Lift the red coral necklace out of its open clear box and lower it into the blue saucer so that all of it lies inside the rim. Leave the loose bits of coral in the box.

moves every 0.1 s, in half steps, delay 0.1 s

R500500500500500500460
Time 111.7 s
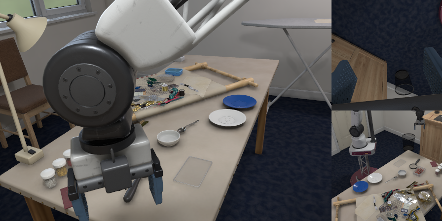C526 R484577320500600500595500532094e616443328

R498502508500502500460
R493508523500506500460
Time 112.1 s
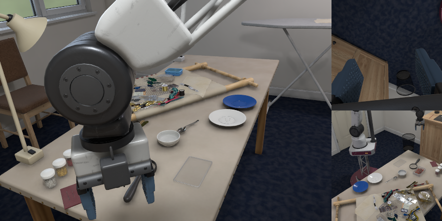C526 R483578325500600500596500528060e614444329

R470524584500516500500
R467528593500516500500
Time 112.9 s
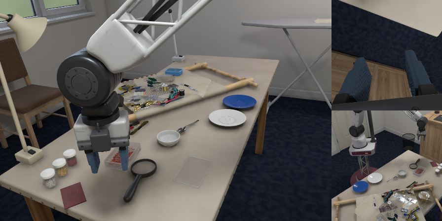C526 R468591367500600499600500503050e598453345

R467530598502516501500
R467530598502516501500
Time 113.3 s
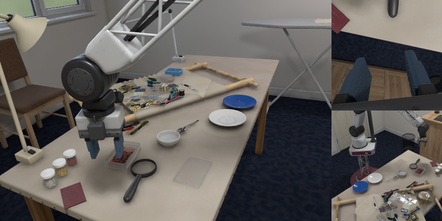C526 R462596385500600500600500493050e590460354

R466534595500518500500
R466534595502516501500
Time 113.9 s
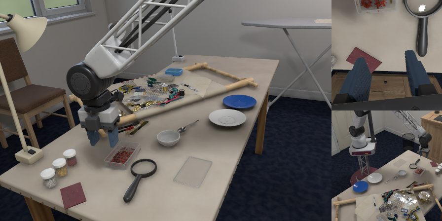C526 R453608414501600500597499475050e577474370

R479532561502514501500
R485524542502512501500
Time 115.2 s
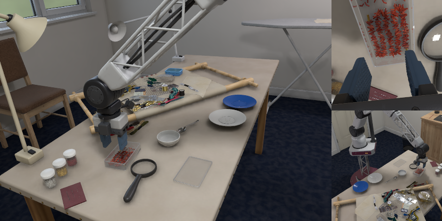C526 R457625431500600500595500468050e573483381

R508548506
R502536501
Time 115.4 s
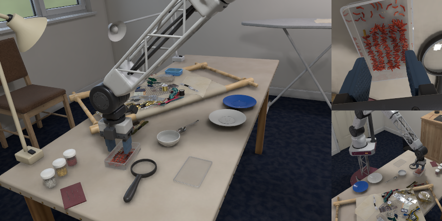C526 R458631433500600500595500468050e571486382

R500526500
R500518500
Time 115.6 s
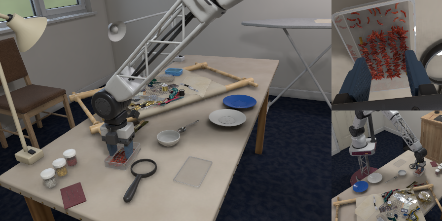C526 R459634433500600500595500468050e570487383

R500514500
R500512500
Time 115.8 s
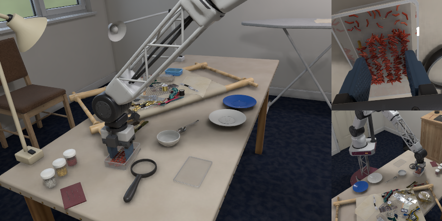C526 R459636433500600500595500468049e570488383

R500516500
hold
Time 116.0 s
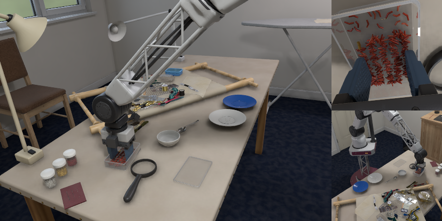C526 R459636433500600500595500468050e570488383

hold
R500516500500500500497
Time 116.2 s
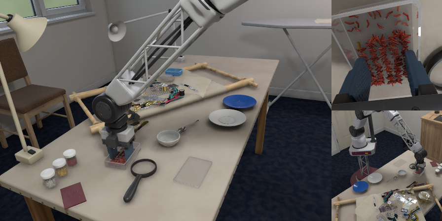C526 R458636433500600500595500468050e570488383

hold
hold
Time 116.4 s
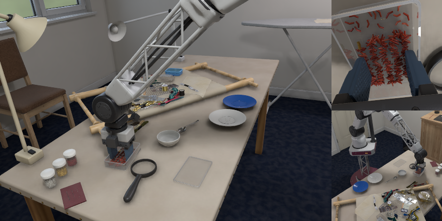C526 R458636433500600500595500468050e570488383

hold
hold
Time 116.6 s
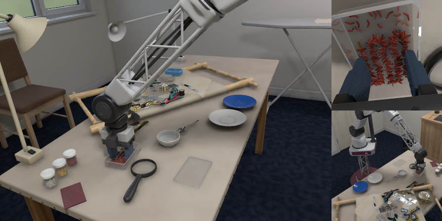C526 R458636433500600500595500468047e570488383

R503516499500500500497
hold
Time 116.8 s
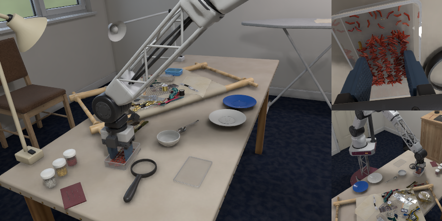C526 R458636433500600500595500468044e570488383

R503516499500500500497
hold
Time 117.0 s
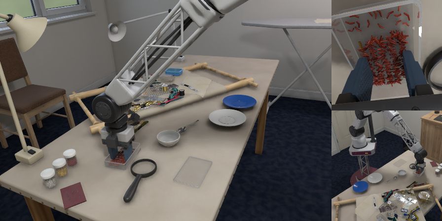C526 R458636433500600500595500468042e570488383

R503516499500500500497
hold
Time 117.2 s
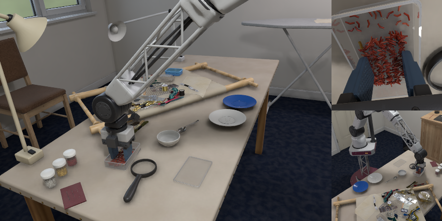C526 R458636433500600500595500468039e570488383

R503516499500500500497
hold
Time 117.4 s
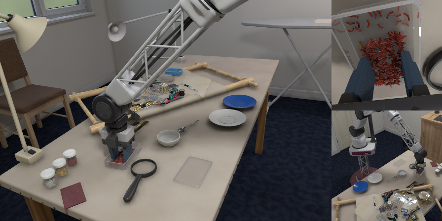C526 R458636433500600500595500468037e570488383

R503516499500500500497
hold
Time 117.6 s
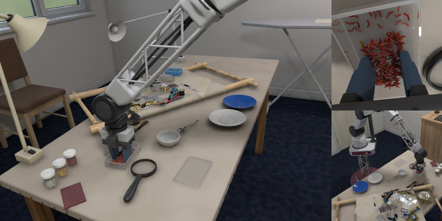C526 R458636433500600500595500468035e570488383

R501516498500500500497
hold
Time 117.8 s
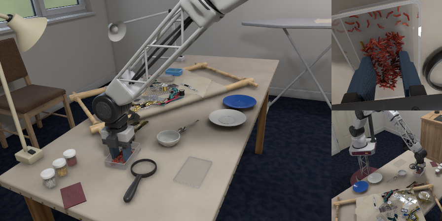C526 R458636433500600500595500468033e570488383

R501516498500500500497
hold
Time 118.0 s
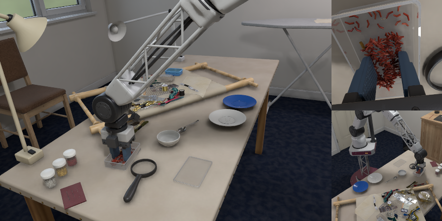C526 R458636433500600500595500468032e570488383

R501516498500500500497
R503516499500500500497
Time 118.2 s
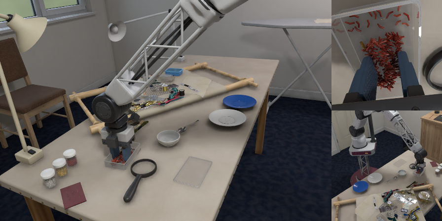C526 R458636433500600500595500468031e570488383

R503516499500500500497
R503516499500500500497
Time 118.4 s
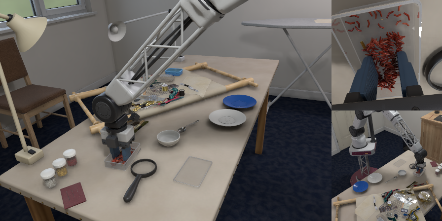C526 R458636433500600500595500468030e570488383

R503516499500500500497
R503516499500500500497
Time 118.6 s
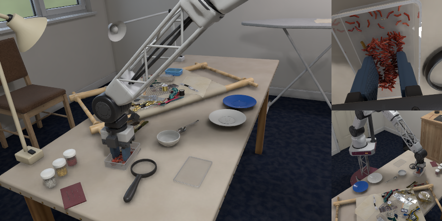C526 R458636433500600500595500468029e570488383

hold
R503516499500502500497
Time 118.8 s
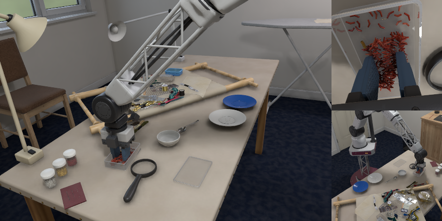C526 R458636433500600500595500469026e570488383

R503510499
R503504499
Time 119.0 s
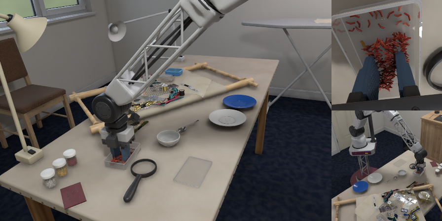C526 R458636433500600500595500468026e570488383

R503498499
R501494498
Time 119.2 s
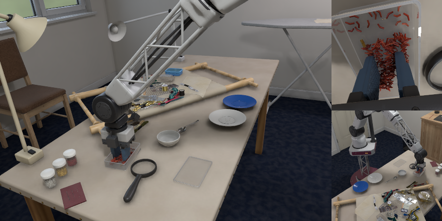C526 R459636433500600500595500468024e570488383

hold
hold
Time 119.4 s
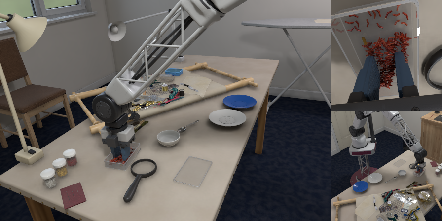C526 R459635433500600500595500468024e570488383

hold
hold
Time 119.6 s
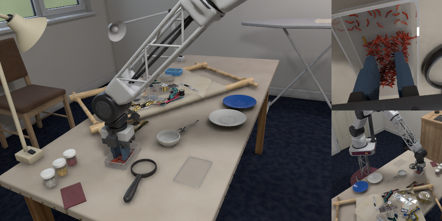C526 R459635433500600500595500468024e570488383

hold
R500500500500500500526
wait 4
